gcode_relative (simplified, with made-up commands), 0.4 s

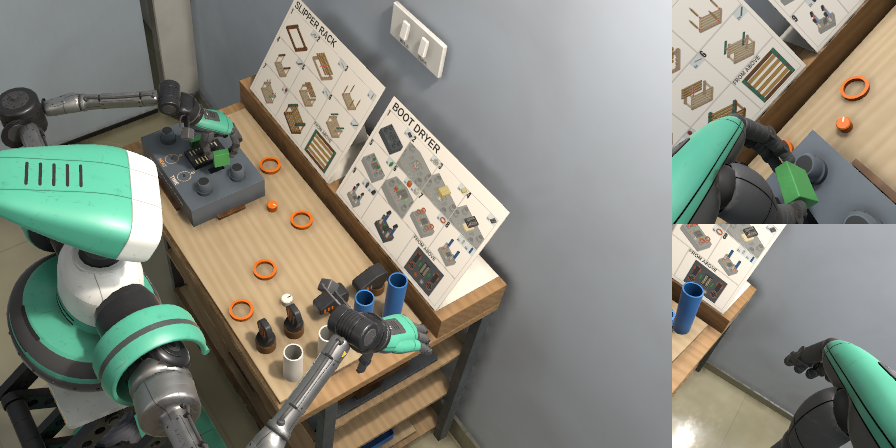R 431 -411 1105, 0 0 -100, 100 0 0, 96, tips 15 -12 123, 21 106 124, 4 106 125, -13 107 122, -28 104 102. L 474 341 935, 0 0 -100, -97 26 0, 35, tips 15 -21 124, 23 -71 125, 6 -71 126, -10 -42 56, -22 -42 51. Base. Camera -104 -943 2378, 38 51 -77, 84 -54 5

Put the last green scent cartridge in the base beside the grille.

T2 G91 G1 X-0.5 Y31.9 Z-33.4 A0.3 B-0.2 C12.8 S20.3
